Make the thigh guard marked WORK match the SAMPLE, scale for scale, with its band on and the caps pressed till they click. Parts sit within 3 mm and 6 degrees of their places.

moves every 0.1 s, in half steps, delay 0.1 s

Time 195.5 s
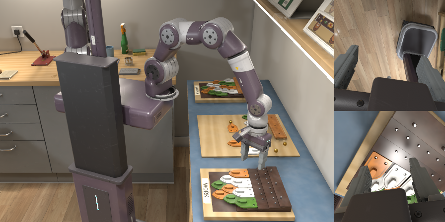C528 R573689500500600500573500432062e538577524 L388648680499600501592501461094e397547628

R533498588503430500500
R533500588503428500500
R534500589501428499500
R536500591501430499500
R536498594501430499500
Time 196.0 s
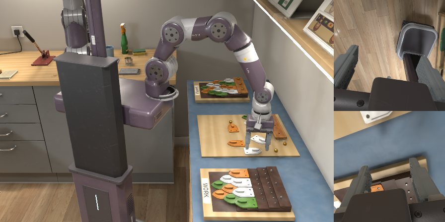C528 R582689524500600499600500490062e544576538 L388648680499600501592501461094e397547628

R537498595503430500500
R539500596503434500500
R537502598501438499500
R537510598501444499500
R534520589503452500500
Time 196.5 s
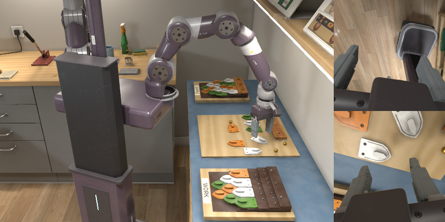C528 R593690550500600499587501550062e549578553 L388648680499600501592501461094e397547628

R520536557503468500500
R508544524501482499500
R502532504501492499500
hold
hold
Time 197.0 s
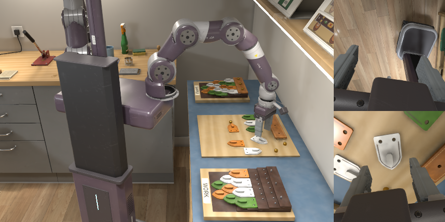C528 R598698563499600499571501571062e555586560 L388648680499600501592501461094e397547628

hold
hold
hold
hold
hold
hold
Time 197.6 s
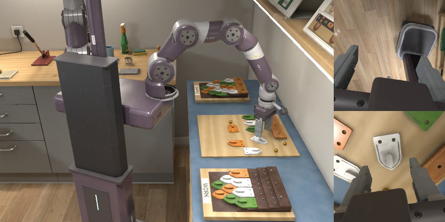C528 R598698563500600500571500571062e555587560 L388648680499600501592501461094e397547628

R497516500500504500468
R497532500500508500500
R497538500
R499534499
R499524499
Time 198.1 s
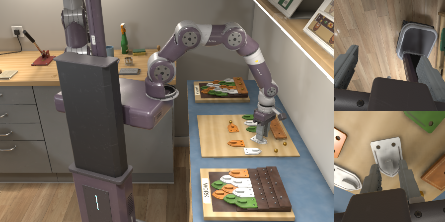C528 R598705563499600500573501568030e556591561 L388648680499600501592501461094e397547628

R499514499
hold
hold
hold
R496500499500500500470
hold
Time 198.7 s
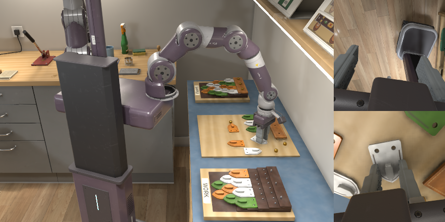C528 R598708563500600500573500568030e558594561 L388648680499600501592501461094e397547628

hold
R499500499
hold
hold
R499472499500502500500
R498442496500506500500
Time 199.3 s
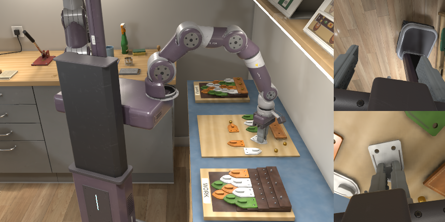C528 R597707563500600500573500568011e557594561 L388648680499600501592501461094e397547628

R494420483500520500500
R485416464500536500500
R476438434500550500500
R469468411500558500500
R465490399499564501500
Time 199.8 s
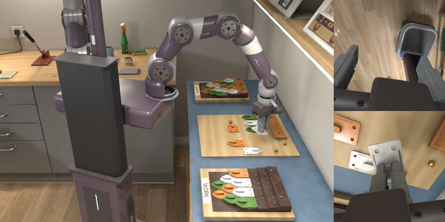C528 R594690553501600500590499544011e550580556 L388648680499600500592501461094e397547628

R465496396499568501500
R467498401499570501500
R468498405499572501500
R468498408499572501500e478504450 Le500502500
R468498408499572501500
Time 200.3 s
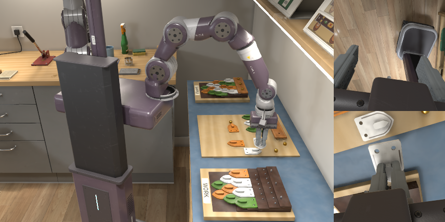C528 R586689527500600501598500481011e546577541 L388648680499600501592501462094e397547628

R468498408497572500500
R467500409497570500500
R468498408499570501500
R468498405499572501500
R467498401499572501500
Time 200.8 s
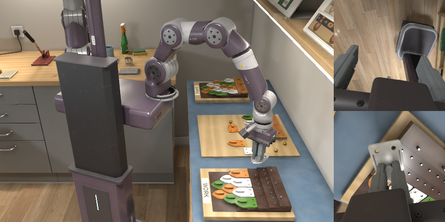C528 R577689500500600501561501421011e539579524 L388648680499600501592501461094e397548628

R467498398497570500500
R465500396497566500500
R465502399499560501500
R470514409499550501500
R473528426497538500500
